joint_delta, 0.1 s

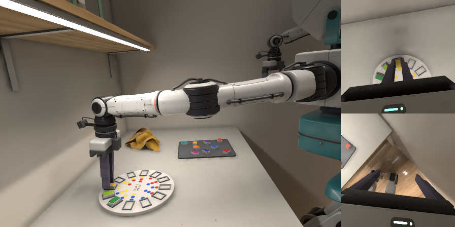R joints 152 26 -140 106 -40 71 -134, 407 -170 997, 0 0 -100, 0 -100 0, 128. L joints 82 76 -85 43 -92 81 18, 400 740 812, 6 8 -99, 78 -62 0, 19. Torso joints 270. Camera -257 863 1165, 84 -49 -21, -52 -85 -8

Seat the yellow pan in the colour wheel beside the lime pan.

R500499500499501501500500 L499500500501501498500515
